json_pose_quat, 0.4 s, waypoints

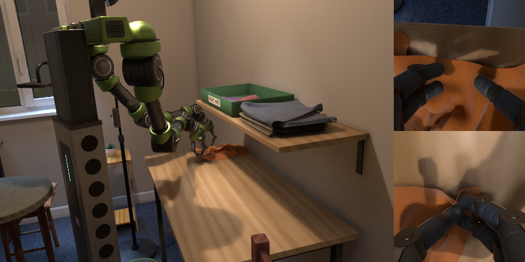R 560 99 47, 10 -4 -99, -94 32 -10, 0, tips 0 -3 146, 12 6 147, -12 2 146. L 726 238 38, 2 -1 -100, 91 -41 2, 33, tips 0 25 145, 12 -25 146, -12 -25 146. Base. Camera -491 -1297 670, 57 77 -27, 79 -61 -6
{"right": {"position": [0.560, 0.099, 0.047], "rotation": [0.028, -0.580, 0.813, -0.044], "gripper": 0.000, "thumb": [0.000, -0.003, 0.146], "index": [0.012, 0.006, 0.147], "middle": [-0.012, 0.002, 0.146]}, "left": {"position": [0.726, 0.238, 0.038], "rotation": [0.009, 0.840, 0.542, 0.005], "gripper": 0.033, "thumb": [0.000, 0.025, 0.145], "index": [0.012, -0.025, 0.146], "middle": [-0.012, -0.025, 0.146]}, "base": [0.000, 0.000, 0.000]}

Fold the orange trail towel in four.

{"right": {"thumb": [0.000, 0.010, 0.139], "index": [0.012, -0.005, 0.142], "middle": [-0.012, -0.007, 0.142]}, "left": {"position": [0.732, 0.233, 0.016], "rotation": [0.002, 0.840, 0.542, 0.000]}}
